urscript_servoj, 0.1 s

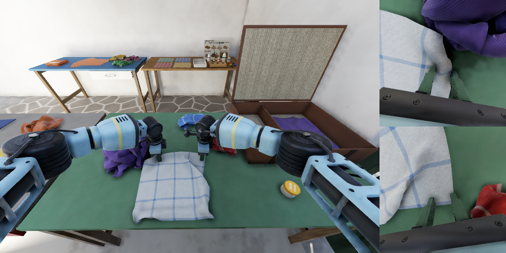R joints 97 11 -97 62 -96 75 -33, 571 -65 819, -1 2 -100, 100 -8 -1, 33. L joints 99 24 -100 71 85 -72 -35, 567 158 815, -1 0 -100, 99 10 -1, 32. Torso joints 453. Base. Head 0 41. Camera 170 0 1376, 75 0 -66, 0 -100 0
servoj([1.7007, 0.1920, -1.6974, 1.0851, -1.6834, 1.3063, -0.5686]) # right
rq_move(179) # right
servoj([1.7290, 0.4188, -1.7520, 1.2466, 1.4784, -1.2643, -0.6090]) # left
rq_move(181) # left
set_torso([0.453])
set_base([0.000, 0.000, 0.0000])
set_head([-0.0011, 0.7224])

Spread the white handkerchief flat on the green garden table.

servoj([1.6902, 0.1853, -1.7002, 1.0688, -1.6879, 1.2968, -0.5770]) # right
servoj([1.7185, 0.4142, -1.7526, 1.2338, 1.4735, -1.2558, -0.6139]) # left
set_head([-0.0011, 0.7237])
